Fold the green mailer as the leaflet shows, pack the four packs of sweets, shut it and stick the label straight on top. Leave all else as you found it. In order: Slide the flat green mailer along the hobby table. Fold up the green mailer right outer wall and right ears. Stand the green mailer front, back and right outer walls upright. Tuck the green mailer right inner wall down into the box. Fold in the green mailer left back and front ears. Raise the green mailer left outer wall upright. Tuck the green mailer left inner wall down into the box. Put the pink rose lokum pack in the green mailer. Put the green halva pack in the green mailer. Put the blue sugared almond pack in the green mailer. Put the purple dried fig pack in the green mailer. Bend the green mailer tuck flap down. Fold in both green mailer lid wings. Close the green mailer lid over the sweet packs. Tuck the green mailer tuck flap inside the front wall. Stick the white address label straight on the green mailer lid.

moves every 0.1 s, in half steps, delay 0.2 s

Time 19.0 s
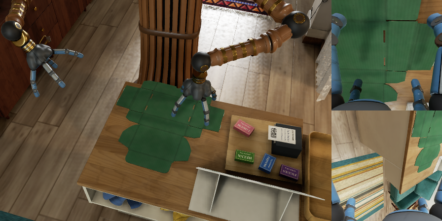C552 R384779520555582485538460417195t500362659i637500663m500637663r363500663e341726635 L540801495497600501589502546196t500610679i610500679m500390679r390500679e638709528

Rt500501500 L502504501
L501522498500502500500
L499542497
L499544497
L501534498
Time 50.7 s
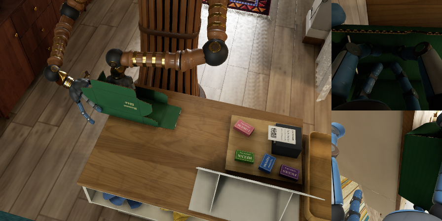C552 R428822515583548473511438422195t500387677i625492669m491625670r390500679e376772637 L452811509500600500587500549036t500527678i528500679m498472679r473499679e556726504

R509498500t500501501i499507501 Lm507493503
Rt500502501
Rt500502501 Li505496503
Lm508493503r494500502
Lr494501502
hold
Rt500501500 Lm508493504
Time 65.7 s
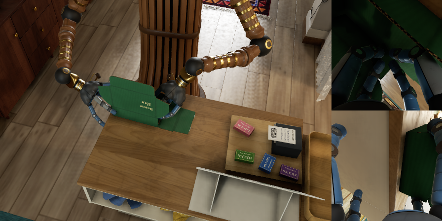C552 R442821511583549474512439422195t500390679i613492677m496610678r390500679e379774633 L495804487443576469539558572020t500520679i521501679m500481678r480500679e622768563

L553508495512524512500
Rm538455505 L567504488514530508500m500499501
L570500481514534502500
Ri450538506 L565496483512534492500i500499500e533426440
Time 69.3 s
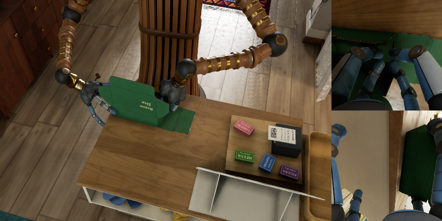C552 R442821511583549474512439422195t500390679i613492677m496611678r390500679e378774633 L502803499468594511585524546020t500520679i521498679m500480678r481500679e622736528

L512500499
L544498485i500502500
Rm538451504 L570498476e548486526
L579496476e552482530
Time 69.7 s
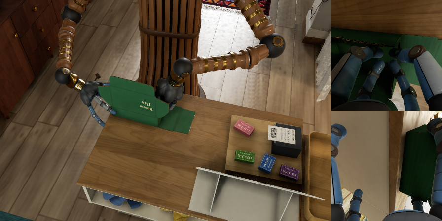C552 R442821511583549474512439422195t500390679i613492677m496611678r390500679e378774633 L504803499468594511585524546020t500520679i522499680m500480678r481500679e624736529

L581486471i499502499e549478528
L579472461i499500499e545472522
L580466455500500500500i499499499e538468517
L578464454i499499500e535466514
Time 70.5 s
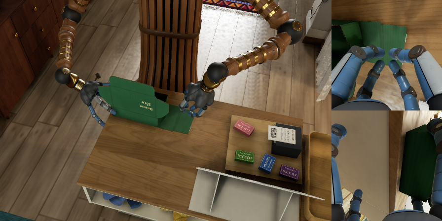C552 R442821511583549474512439422195t500390679i613492677m496611678r390500679e378774633 L533795485467594511585525546020t500520679i520500679m500480678r481500679e641726538

Lt500501500i501500500m500499500r499500500
R504508502 L508498497503500508500t500506500i506500500m500494500r493500500
R504514502 L519498491507500523500t500512500i512500500m500488500r488500500
R504514502 L528498486511500534500t500516500i516500500m500484500r484500500
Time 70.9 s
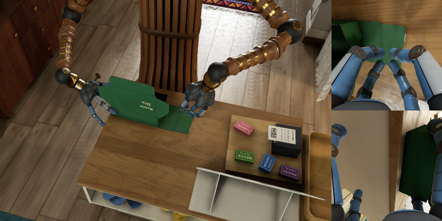C552 R442822511583549474512439422195t500390679i613493677m496611678r390500679e379774633 L533794484465593511585526546024t500522679i521500679m500479678r479500679e641727539

Ri449538506 L532500483512500536500t500514500i515500500m500485500r485500500
R502512501m537449504 L529506484512500536500m500490501
Ri448538506 L523514488512498536500
R502512501498502504500 L515526491511498534500e484550530
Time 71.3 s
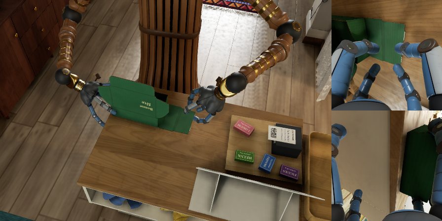C552 R442822511584548474511438422195t500390679i614494676m497612678r390500679e379774632 L539794481443580519576543549057t500539679i538500679m500462678r462500678e643737550

R504514502498502499500 L508538497509500528500
R504514502497500497500 L505544498508500526500
R502514501496502494500 L504546500507500523500
R502514501496502494500i447538506 L502532501506500516500
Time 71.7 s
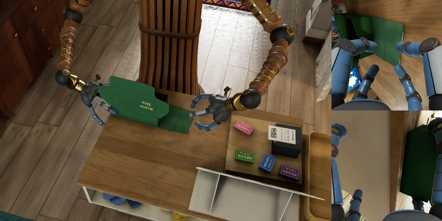C552 R443822511586544474509437423195t500390679i614494676m497612677r390500679e381775632 L541801480426562524564555553060t500540679i540500679m500461679r460500678e639749556

R501514503496502494500 L501514503
L499502502
Ri446538505
hold
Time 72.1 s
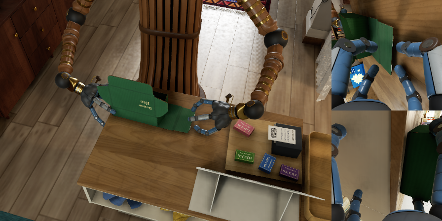C552 R444823511588538472504435424195t500390679i615495676m498613677r390500679e384778633 L541806480421556526560558555060t500540679i540500679m500460679r460500678e636753557

hold
hold
hold
hold
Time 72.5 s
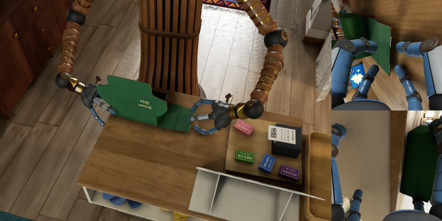C552 R443823511588538472505435424195t500390679i615495676m498613677r390500679e384778633 L541806480422556526560558555060t500540679i540500679m500460679r460500678e636753557

L497498501
hold
hold
R499510502499502502500 L500498500
R499512502497502497500
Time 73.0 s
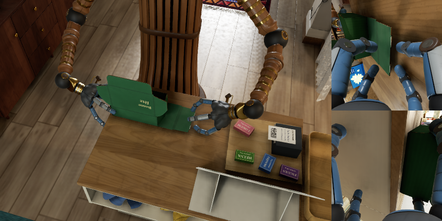C552 R443823511588539472505435424195t500390679i615495676m498613677r390500679e384778633 L541806480422556526560558555060t500540679i540500679m500460679r460500678e636753557

R501512503496502494500 L499498502
R502512501496502494500
R502514501497500492500m536448504
hold
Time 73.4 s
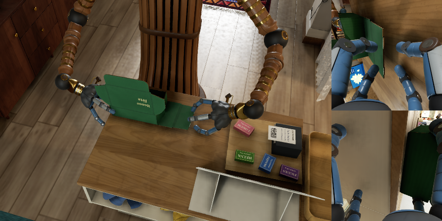C552 R444823510590533471501433426195t500390679i615495676m498613677r390500679e387779633 L541805480422556526560558555060t500540679i540500679m500460679r460500678e636753557

hold
hold
L482498507498500504500
L465498515498500505500e491512505
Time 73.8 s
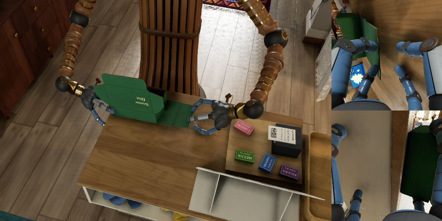C552 R444824510591530472499433426195t500390679i615495676m499613677r390500679e388780632 L541805480422556526560558555060t500540679i540500679m500460679r460500678e636753557

R499508502499502502500 L457500518498500505500e491512505
L460496517498500505500
L466486513499500506500
L474474510500500509500
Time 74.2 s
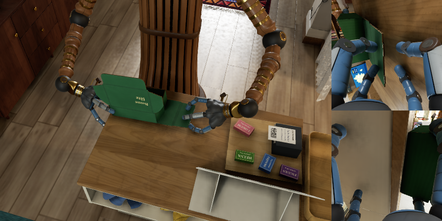C552 R444824510591530471499433426195t500390679i615495676m498613677r390500679e388780632 L532805483419554525558562554060t500540679i540500679m500460679r460500678e634756558

L478466510502500510500
L481466509503500508500
L474474510502500505500
L466482513e496502494
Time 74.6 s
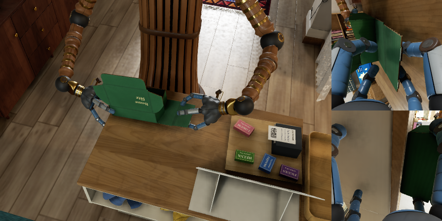C552 R444824510591530471499433426195t500390679i615495676m498613677r390500679e388780632 L527799484416549526554564554060t500540679i540500679m500460679r460500678e633758559

L463492514497500497500e498496490
L466500513495500491500
L466506511496500489500
L470508513497498488500
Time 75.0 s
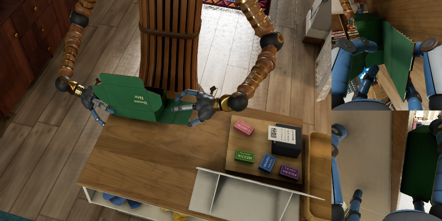C552 R444824510591529471498432426195t500390679i615495676m498613677r390500679e388780632 L520797487418551525556564554060t500540679i540500679m500460679r460500678e632757558

L481506509
L494500504499500497500r500500501
hold
hold
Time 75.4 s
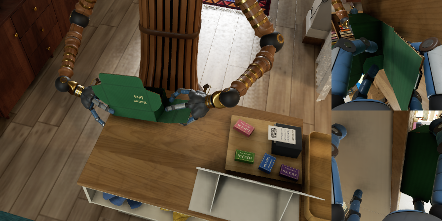C552 R444824510591529471498432426195t500390679i615495676m498613677r390500679e388780632 L515798488421556524559561553060t500540679i540500679m500460679r460500679e632756556

R501506503502500510500 L499506502495500487500t500497500i497500500m500503500r501500500
R499506502502500514500 L495514502491500472500t500492500i492500500m500509500
R499504502504502515500 L492516503489498466500t500488500i488500500m500513500e513452457
R499504502504502515500 L493516506489498466500t500488500i488500500m500513500
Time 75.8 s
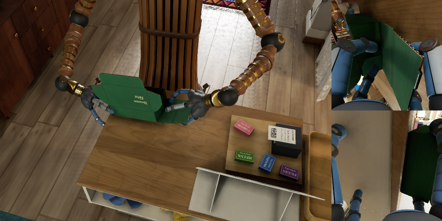C552 R443823511590533472501433426195t500390679i615495676m498613677r390500679e387779632 L515800488427564522565556551054t500537679i537500679m500463679r460500679e633753553

R499504502504500515500 L494514504487500466500t500497500i488500500m500512500
R501504503504500515500m536449505 L491514505487500466500t500494496i490500494m500511494r514500495
R501504503503500517500 L492512503488498464500t500487491i480500486m500520485r527500487
R499504502503500517500e473482497 L494510504488498464500t500479487i474500481m500527479r534500482
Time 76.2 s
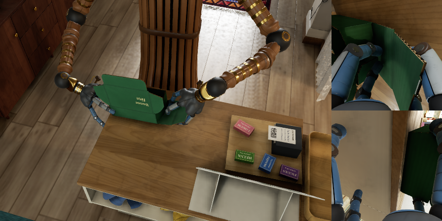C552 R443823511587541472506436424195t500390679i615495676m498613677r390500679e383777633 L515804488445582515577543547029t500527678i523500678m500479678r463500678e634743544

R499504502505500518500i445538506 L491502505487498466500i481502487m498520486r520500490
R499502502504500515500i445538506 L489494504488498464500i487504493m497514492r513499494e465448432
R501504503501500512500i445538506m536447505 L489492504490498465500i488505493m497514491r511498494e454446427
Ri445538505 L492492503490498465500t500491494i486502491m498514491r514499491
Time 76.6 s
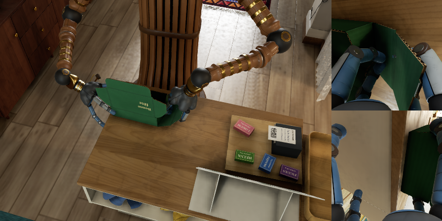C552 R442823511583549474511439422195t500390679i615496676m499613677r390500679e379774633 L513806489467594507585526545009t500517672i513498670m502488669r482501671e629734531

L492490503489498466500
L492490503490500469500t500491494
L492492503492500470500
Rm536448504 L491494505492498470500
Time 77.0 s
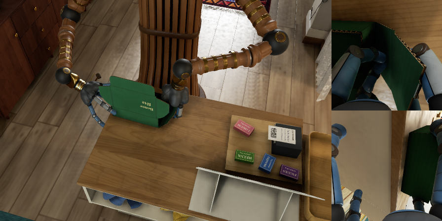C552 R442822511582551474512439422195t500390679i615497676m498613677r390500679e378773633 L511804489489599500589510545009t500517672i514498670m503488670r482502671e618725519

L494494504491498472500
L494494504493498477500
L494496504494498480500
L494496504494498480500
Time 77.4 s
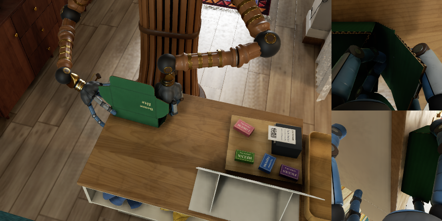C552 R442823511582551474512439422195t500390679i615496676m498613677r390500679e378773633 L509803490506600494589497545009t500517672i513499670m503489670r483502671e607721511

L499498502496500485500
hold
L506500501
Lr512498492
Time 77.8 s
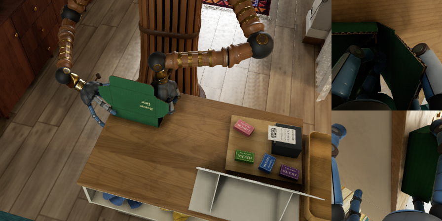C552 R442823511582550474512439421195t500390679i615496676m498613677r390500679e378773633 L507802491515599492589491545009t500517672i513499670m503489670r483502671e600719507

L502500501500500500500
hold
hold
Li486501491
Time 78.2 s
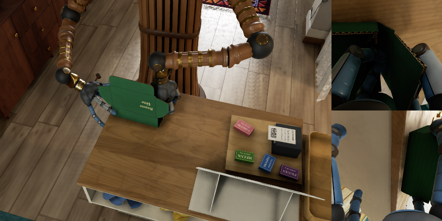C552 R442822511582551474512439421195t500390679i615496676m498613677r390500679e378773633 L507802491514599492589492545009t500517672i513499670m503489669r483502670e600719508

L502500501500500500500
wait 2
Lm497513491
Li487502491
Lt500496496i492502494m496507494r507498495
Lt500511503i511502503m496487504r490498503
Lt500528506i532502508m496468508r473498507
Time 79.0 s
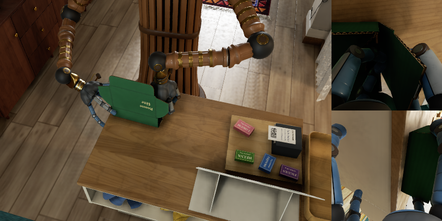C552 R442822511582551474512439421195t500390679i615496676m498613677r390500679e378773633 L507802491513599492589492545008t500517672i513499670m503489669r483502670e601719508

Li534502509m497462510r468498508
Lt500526504i534500507m499464507
Lt500517502i525500503m500474503
Lt500513501i518499501m501483501r496500501
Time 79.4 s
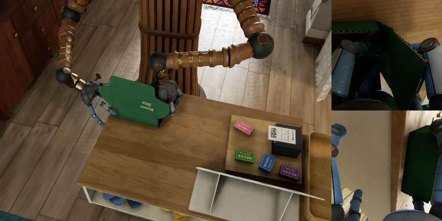C552 R442822511582551474512439422195t500390679i615496676m498613677r390500679e378773633 L507802490513599492589492545065t500543678i541501677m499459677r457500677e601719508

Lt500501500
Lt500491498i491500498m501510498r508500498
Lt500481495i474501493m500528493r521500493
Lt500475492i462501487m500539487r532500487
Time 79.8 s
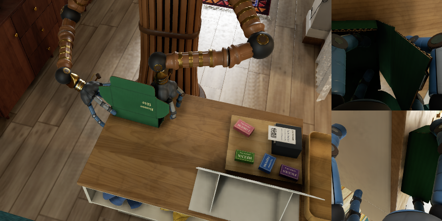C552 R442822511582550474513439422195t500390679i615496676m498613677r390500679e378773633 L507802490513599492589492545097t500556679i557499679m500440679r450500679e601719508

hold
Lt500491498i488500497m500512497r511500497
Lt500516507i526500511m500475511r473500511
L504496500t500520507i538500513m500464513r463500512
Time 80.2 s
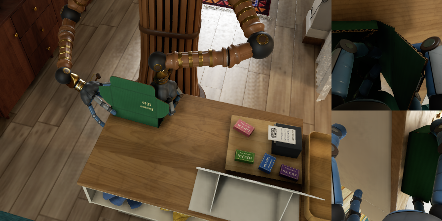C552 R442822511582550474513439422195t500390679i615496676m498613677r390500679e378773633 L507802490514599492589492545033t500530671i521500667m500478667r479500668e600719508

L511492494499500502500t500516505i539500510m500463510r462500509
L517488490499502506500i527500504m500475504r479500503
L520482489500502509500t500502500m499486501r500500499
L520474489502502514500t500502500i506501500m499494500r509500498
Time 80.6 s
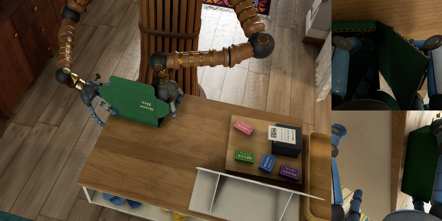C552 R442822511582550474512439422195t500390679i615496676m498613677r390500679e378773633 L509801490512599492589493545086t500549679i557499681m501443681r442500681e604719509

L521466492506502520500i499501499m499501499r510500498
L528466491509500528500i494501499m499505499r506500499
L538470489513502534500t500499501i488500499m500510499
L545472487513504539500t500499500i487500498m500512498e594524573
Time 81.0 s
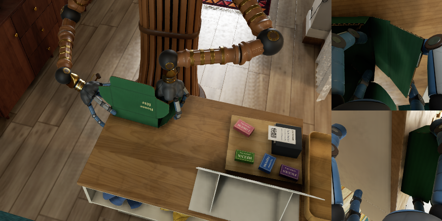C552 R442822511582550474512439422195t500390679i615496676m498613677r390500679e378773633 L513795487499600495590503544095t500551679i565500681m500436681r448500679e617719516

L548472486512502541500i490500498m500510498e588526579
L552474482512502542500i494500499m500506499
L560482479512502541500
L574494476514502537500
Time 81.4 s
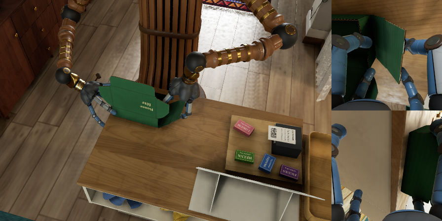C552 R442822511582550474512439422195t500390679i615496676m498613677r390500679e378773633 L521789485471595504587525543082t500550679i552500679m500448679r450500679e636725533

L586506470511502534500
L575532474508502526500
L549560483506500516500e500540535
L518574495505500509500e487538518
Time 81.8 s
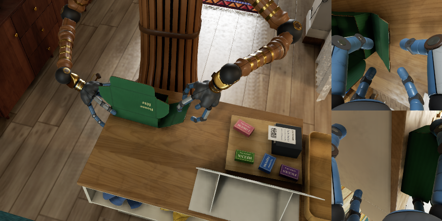C552 R442822511582550474512439422195t500390679i615496676m498613677r390500679e378773633 L537788479446583512578544545080t500550679i550500679m500450679r450500679e644736550

L492570503502500505500e481536509
L470548513
L452520518
L444504523500500500500
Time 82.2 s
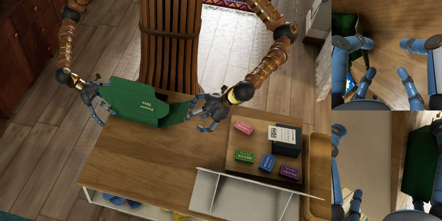C552 R442822511582550474512439422195t500390679i615496676m497613677r390500679e378773633 L539803478440578515574549546080t500550679i550500679m500450679r450500679e641744553

L444500523m501500500
L447500520499500502500e482508486
L450498519501500503500
L452496518502500505500
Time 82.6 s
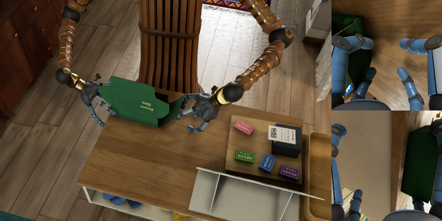C552 R442822511582550474512439422195t500390679i615496676m497613677r390500679e378773633 L528804482439578515574549546080t500550679i550500679m500450679r450500679e637746551

L455496517503500508500
L463492514503502512500
L468482512505502518500
L476470509507502523500
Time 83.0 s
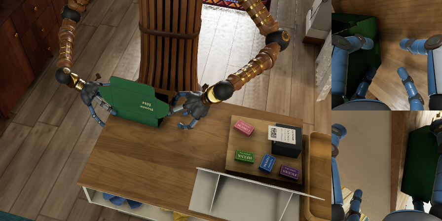C552 R442822511582550474512439422195t500390679i615496676m497613677r390500679e378773633 L518804486436575517572551547080t500550679i550500679m500450679r450500679e634750550

L483460508508502526500
L480464511e494506499
L468476512498500495500i501499500
L460488515493498477500
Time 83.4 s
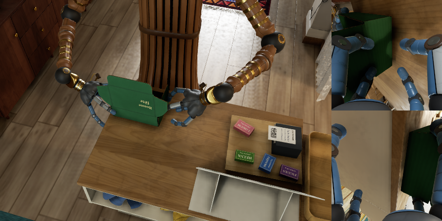C552 R442822511582550474512439422195t500390679i615496676m497613677r390500679e378773633 L512797487425563521564560549079t500550679i549501679m500451679r450500679e632754553

L460498515489498466500i503497501
L467504516485498460500i506496502
L475508513484496458500i507496503
L481514509484496458500i507497503
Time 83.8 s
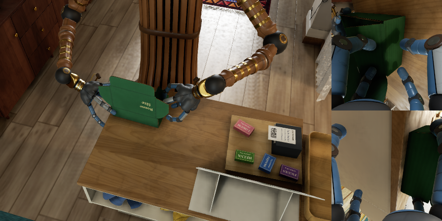C552 R442822511582550474512439422195t500390679i615496676m497613677r390500679e378773633 L506795490438576517573550546080t500550679i545502677m500451679r450500679e631744541

L486518507483496460500i506498502
L492514503487496470500e467458446
L497506501493498486500i503501501e482476472
Li501502501
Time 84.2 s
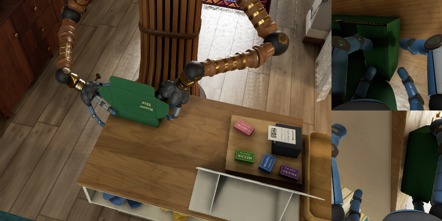C552 R442822511582550474512439422195t500390679i615496676m497613677r390500679e378773633 L503798491462592507585531543080t500550679i552497679m500450679r450500679e624734528

Li499502500
Li499503500
L498504504500500496500t500496500i495503499m500504500r503500500
L486510507497500488500t500495500i493502499m500505500r504500500
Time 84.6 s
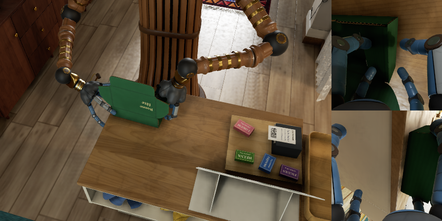C552 R442822511582550474512439422195t500390679i615496676m497613677r390500679e378773633 L503799491465594505585529543080t500550679i553497680m500450679r450500679e623733527

L479518508496498480500r504500500
L486522507493498477500t500495500i495501500m500505500r504500500
L499522502491500476500t500495500i495501500m500505500r504500500
L505520498490500478500t500495500m500505500r504500500
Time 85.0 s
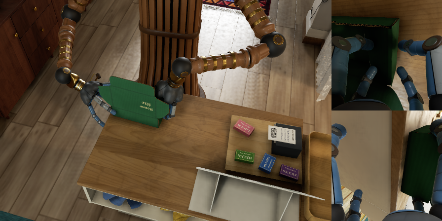C552 R442822511582550474512439422195t500390679i615496676m497613677r390500679e378773633 L500801492475597504587521544070t500545679i547499679m500455679r454500679e616731520

Rm537449504 L507520499492498479500t500495500i501501500m500505500r504500500
L506522501493498477500t500495500m499499500r504500500
L506520501492498479500t500495500i502501500m499499500r504500500
L504510500t500495500r504500500
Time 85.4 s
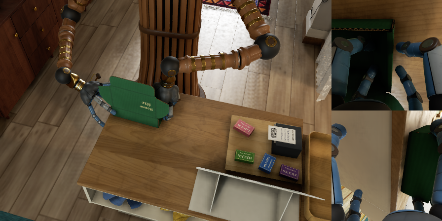C552 R442822511582550474512439422195t500390679i615496676m497613677r390500679e378773633 L502806491491600498589509544060t500538679i545499679m501459679r458500679e608728515

L502504501t500495500r504500500
Lt500495500r504500500
Lt500495500r504500500
L502502501t500495500r504500500
